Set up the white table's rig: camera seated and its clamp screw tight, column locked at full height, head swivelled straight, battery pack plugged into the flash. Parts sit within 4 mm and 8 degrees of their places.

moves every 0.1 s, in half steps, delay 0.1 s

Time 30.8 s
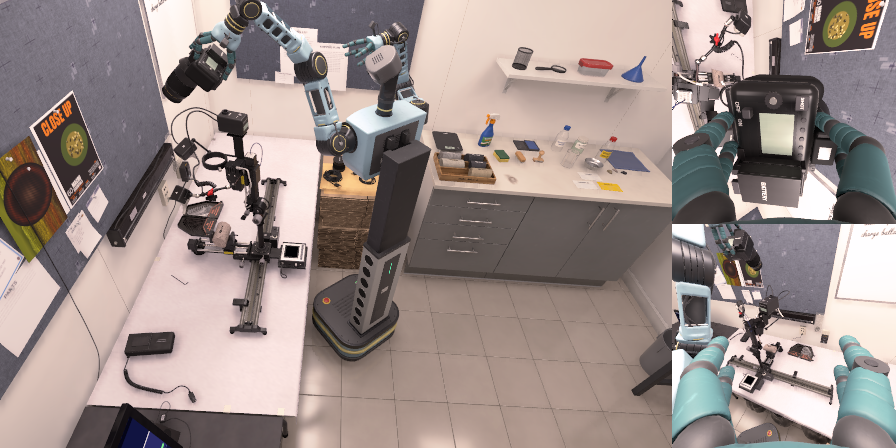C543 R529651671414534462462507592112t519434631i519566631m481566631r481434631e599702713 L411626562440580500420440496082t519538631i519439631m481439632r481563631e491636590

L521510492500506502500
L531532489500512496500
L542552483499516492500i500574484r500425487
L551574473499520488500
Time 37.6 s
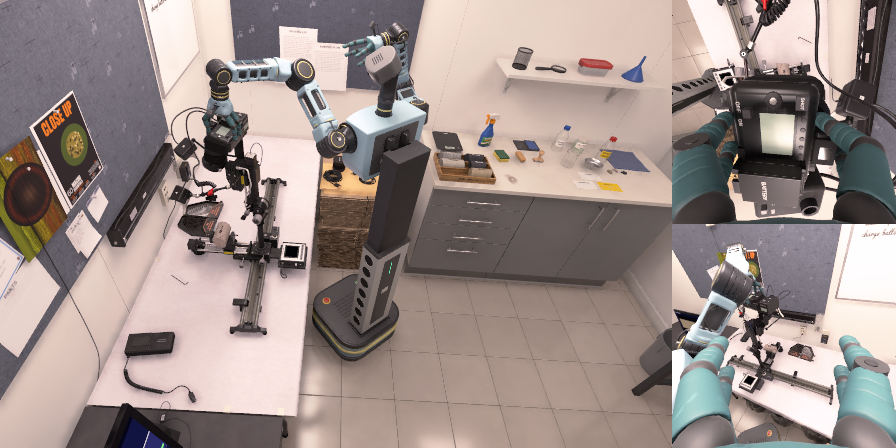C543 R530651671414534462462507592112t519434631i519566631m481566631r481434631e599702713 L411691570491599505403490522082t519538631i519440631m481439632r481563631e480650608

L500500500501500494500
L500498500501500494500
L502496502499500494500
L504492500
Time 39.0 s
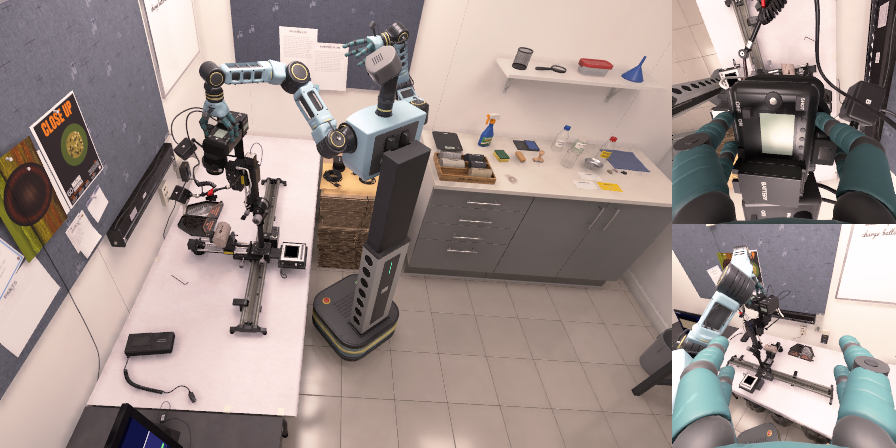C543 R530651671414534462462507592112t519434631i519566631m481566631r481434631e599702713 L407695570500600503402499522082t519538631i519440631m481439632r481563631e473654605

L483526504498500484500
L492532503
L502534502e486516500
L508532503e493512507
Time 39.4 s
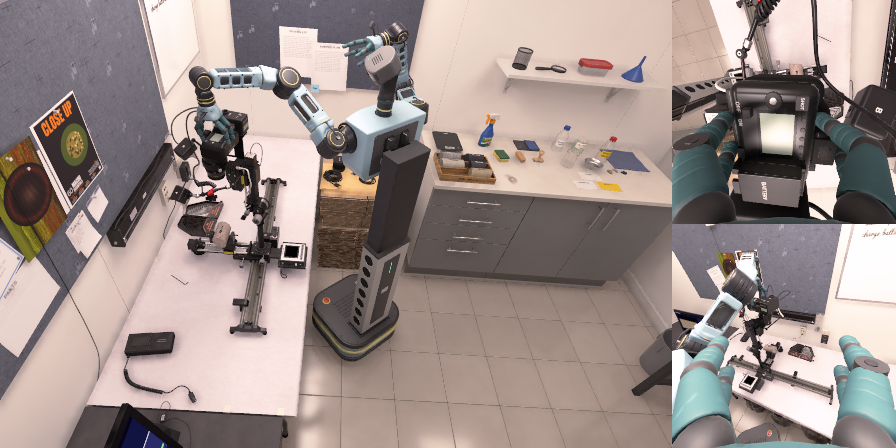C543 R529651670414534463462507592112t519434631i519566631m481566631r481434631e599702713 L403701571509600501403509522082t519538631i519440631m481439632r481563631e468658604

L510526501e495508506
L510518501e496506504
L508512499e494506501
L506504499e494504499
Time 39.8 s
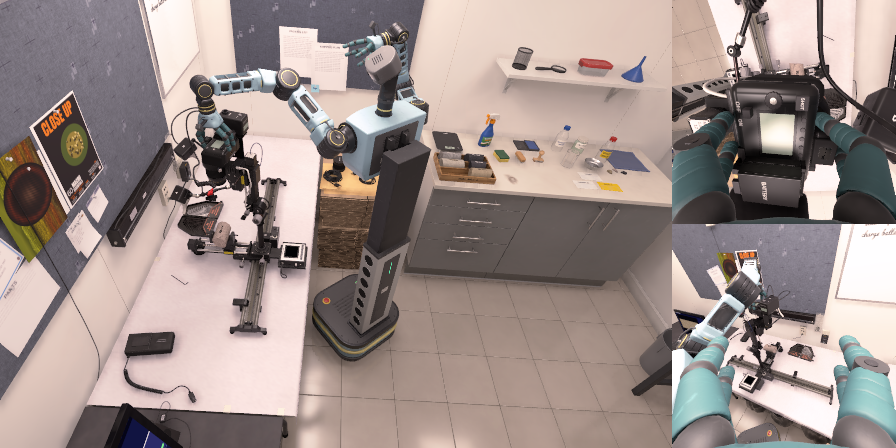C543 R530651671414534463462507592112t519434631i519566631m481566631r481434631e599702713 L404708571509600501403509521082t519538631i519440631m481439632r481563631e468659605

L506500499e496504500
Le496500496
hold
hold
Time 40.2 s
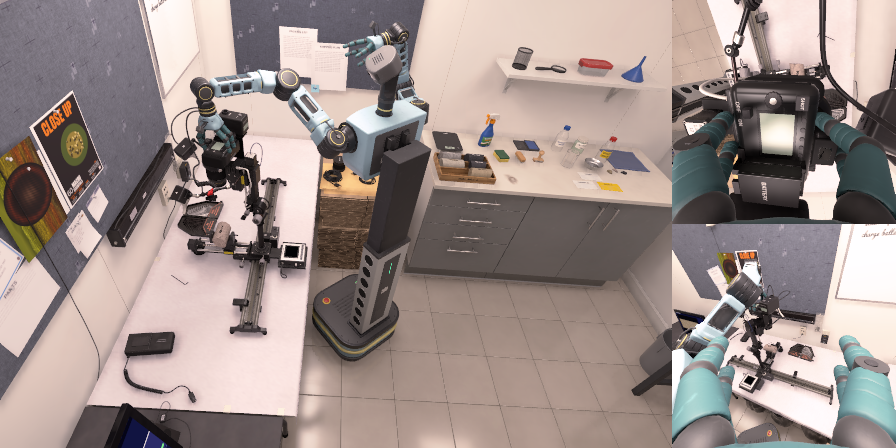C543 R530651671414534462462507592112t519434631i519566631m481566631r481434631e599702713 L404709571509600501403509522082t519538631i519440631m481439632r481563631e468659605

hold
L504488498502500502500
hold
hold
hold
L506488499
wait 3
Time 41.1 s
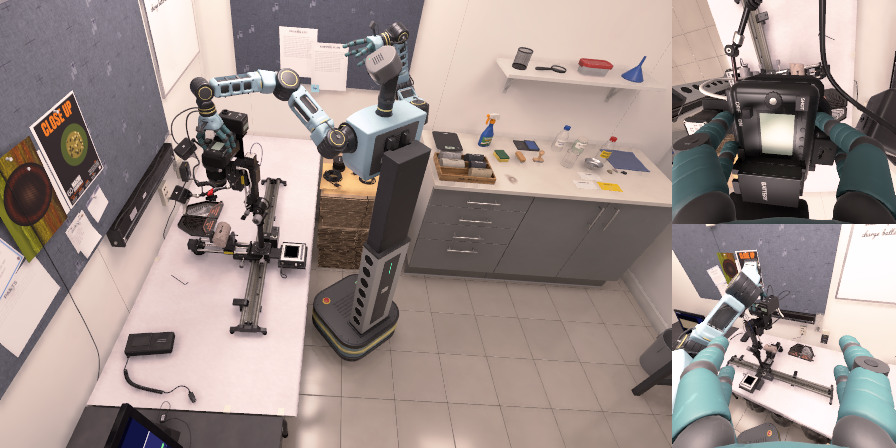C543 R530651671414534462462507592112t519434631i519566631m481566631r481434631e599702713 L404709571509600501403509522082t519538631i519440631m481439632r481563631e468659605

hold
hold
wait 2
R504506496500502498500 L506492499t500471493i500562493m500562494r500437496
R501516494499504494500t500501500i500499500m500499500r500501500 L506504499500500500500t500489498i500524503m500524503r500476504
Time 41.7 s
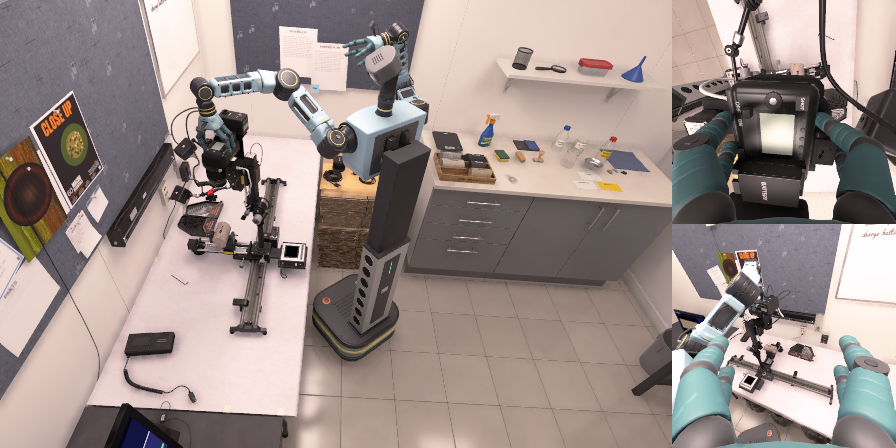C543 R530651671414534462462507592112t519434631i519566631m481566631r481434631e599702713 L404709571509600501403509522082t519538631i519440631m481439632r481563631e468659605

R491534487499508490500t500506502i500491503m500491503r500509503 Lt500501500i500499500m500499500r500501500
R482550482500512484500t500504500i500496500m500496500r500504500 L506502499
R471566475500516478500t500513503i500480504m500480504r500520504 L506494499t500502500i500497500m500497500r500501501
R463576472499522472500t500502499i500499499m500499499r500500499 L506484499500500500500t500499500i500499500m500499500r500499501
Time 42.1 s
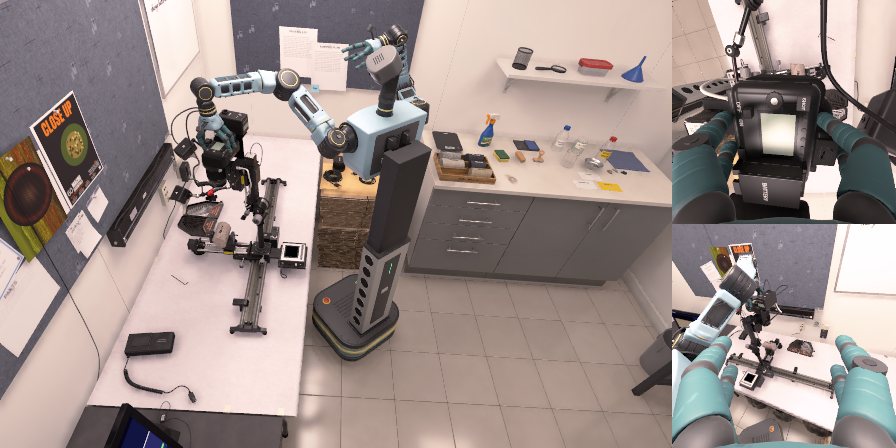C543 R527657669414540467468509594105t519439632i519560633m481560633r481440633e599702713 L404709571509600500403509522088t519541631i519438631m481437631r481567629e467659605

R457580471501524470500t500500499i500500499m500500499r500500499 L506466497t500509500i500493499m500493498r500504499
R457578471503526472500t500510501i500485501m500485501r500515501 L507450493496498502500t500521500i500493498m500492497r500505498
R455572471505528474500t500502499i500501498m500501498r500499498 L510440485492492503500t500528498i500486493m500485492r500514492
R453564473506528479500t500502499i500501498m500501498r500499498 L511440475483488504500t500514499i500497498m500495497r500504498
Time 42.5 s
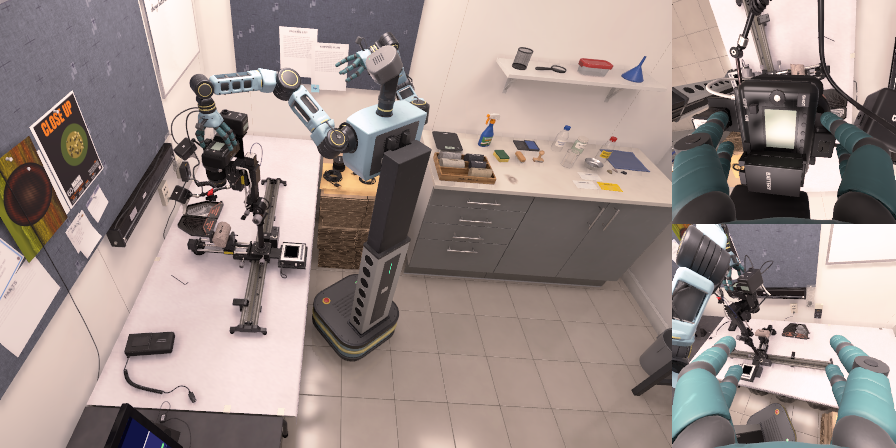C543 R519670664418554478483513598088t519447633i519551634m481551634r481449634e596699713 L404703570509600499403509521108t519555632i519432630m481431630r481571629e468658604

R448556476506528483500t500499498i500505497m500505497r500495497 L516448462475482505500t500505500
R444550478508528487500t500508501i500488501m500488501r500512501 L519456452469478509500t500495501i500507504m500508504r500491505
R442546478509526493500t500524500i500463498m500463498r500537498 L524462444465474510500i500511504m500512505r500486505
R438542477510526497500t500504499i500497499m500497499r500503499 L527462441463472510500t500495500i500510503m500511504r500486504
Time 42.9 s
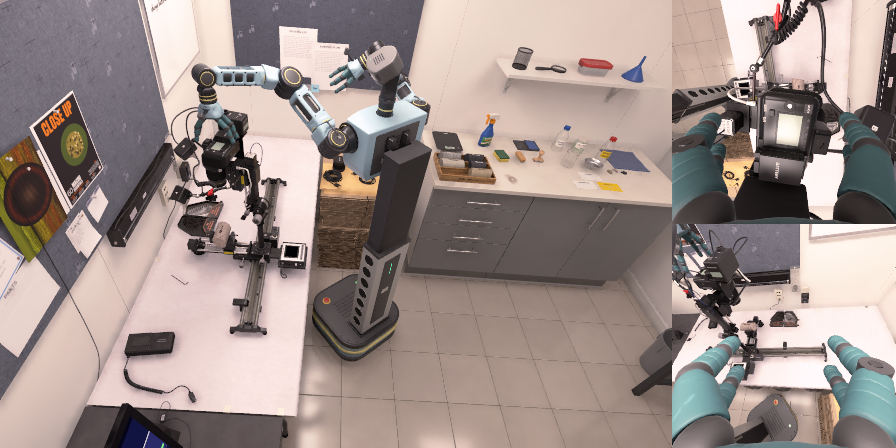C543 R510680661422563493500510599082t519450632i519548632m481548632r481451632e588694711 L406695564506599486401507510112t519564631i519431629m481429628r481572628e470658606

R436540475512526503500t500501499i500499499m500499499r500501499 L531460439461472510500t500495500i500510502m500509502r500488502
R432542474511526507500t500496499i500510499m500510499r500490499 L535458441461472510500t500496500m500507501
R427546472513528511500t500498500i500506499m500506499r500495499 L538458448463472508500t500495500i500505500m500505500r500495500
R423550469512528515500t500500499i500501499m500501499r500499499e429500466 L543464454467472506500t500496500i500505500m500510500r500495500
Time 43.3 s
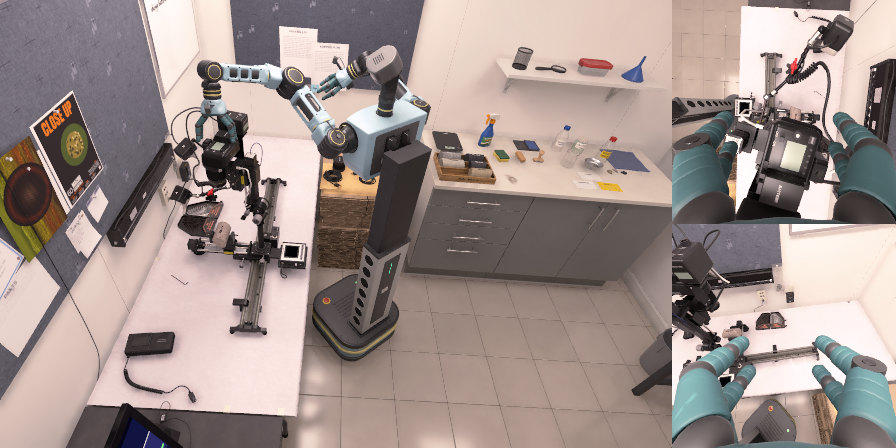C543 R499688657422562509515504599069t519457631i519542632m481542632r481458632e578690707 L411689554504594466400501492101t519558631i519441631m481440631r481558631e471660611

R421556467512526521500t500504500i500493499m500493499r500507499 L548474467474472501500t500496500m500504500r500495500
R423560465512524523500t500503500i500497500m500497500r500502500 L553486478480472498500t500496500i500509500m500509500r500490500
R431558466511520525500t500511500i500485499m500485499r500515499 L555496492487472494500t500496500i500509500m500504500r500495500
R443550470510518523500t500501500i500501500m500501500r500499500 L558504500491472493500t500490500i500509500m500510500r500490500
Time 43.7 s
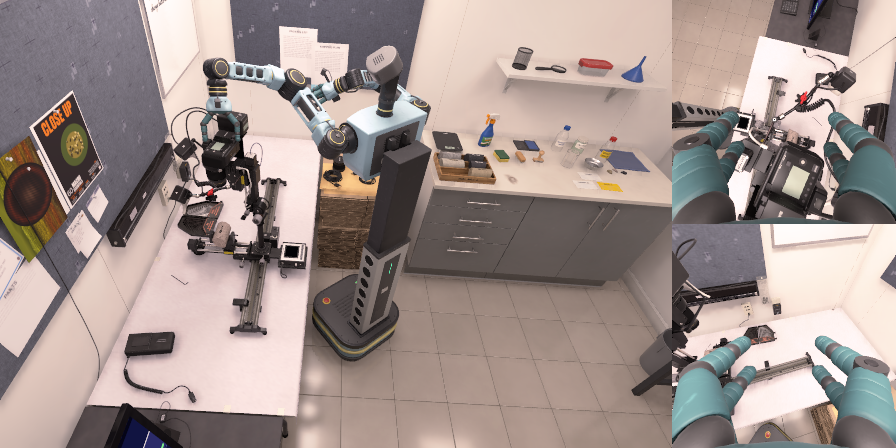C543 R485697652419552525529500596064t519459631i519539631m481539631r481461631e566691700 L418685548509588454403498477089t519553631i519448631m481448631r481551631e472664615

R460538478506512519500 L562508505495472491500t500490500i500504500m500504500r500495500
R476526483503508512500 L562508507495474489500t500491500i500504500m500509500r500495500
R489514491 L557508508497474490500t500496500i500504500m500504500r500495500
R496504496502502504500 L551506508495478491500t500496500m500504500r500495500
